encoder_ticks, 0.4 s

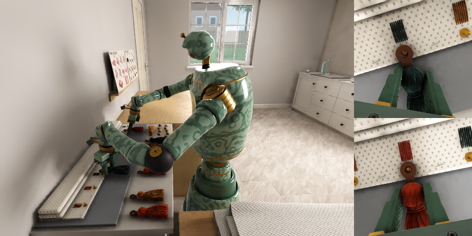R joints 68 45 -70 102 80 -94 -97, 557 -228 823, 33 0 -94, 0 -100 0, 29. L joints 66 38 -61 90 94 -104 -134, 565 211 824, 14 -9 -99, -51 -86 1, 29. Torso joints 272. Base. Camera 272 896 1350, -4 -93 -37, -100 4 -1
2818,2558,1249,3208,2954,977,941,29,2800,2475,1354,3070,3119,863,528,29,272,0,0,2048

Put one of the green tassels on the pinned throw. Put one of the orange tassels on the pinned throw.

2802,2551,1246,3191,2931,1000,928,43,2784,2465,1354,3049,3095,886,507,46,272,0,0,2048
